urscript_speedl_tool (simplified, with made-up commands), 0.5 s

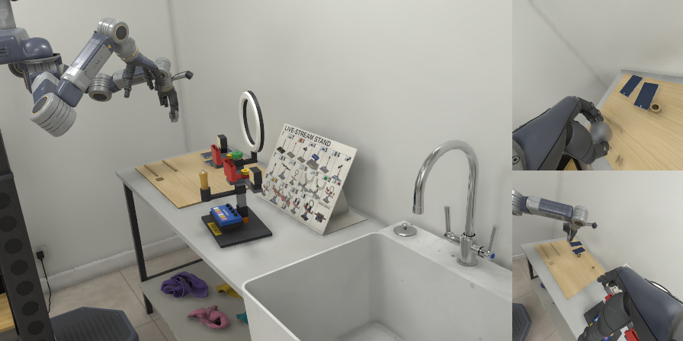R -396 334 1667, -14 98 10, 57 0 82, 96, tips 15 -12 123, 21 101 126, 4 107 125, -12 107 122, -29 104 102. L -382 536 2130, 0 100 0, 9 0 -100, 34, tips 15 -21 124, 24 -70 125, 7 -71 125, -11 -43 56, -22 -42 51. Base. Camera 828, -3 36 93, 100 8 0

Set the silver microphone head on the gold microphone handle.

right: speedl(in_tool([0.001, 0.000, 0.000, 0.00, 0.00, 0.00]), a=5)
right: rq_move(0)
right: set_thumb([0.000, 0.000, 0.000])
right: set_index([0.000, 0.000, 0.000])
right: set_middle([0.000, 0.000, 0.000])
right: set_ring([0.000, 0.000, 0.000])
right: set_little([0.000, 0.000, 0.000])
left: speedl(in_tool([0.009, 0.012, -0.022, 0.00, 0.00, -0.08]), a=5)
left: rq_move(205)
left: set_thumb([0.002, -0.002, 0.000])
left: set_index([0.000, 0.000, 0.000])
left: set_middle([0.000, 0.000, 0.000])
left: set_ring([0.000, 0.000, 0.000])
left: set_little([0.000, 0.000, 0.000])
set_base([0.000, 0.000, 0.000])
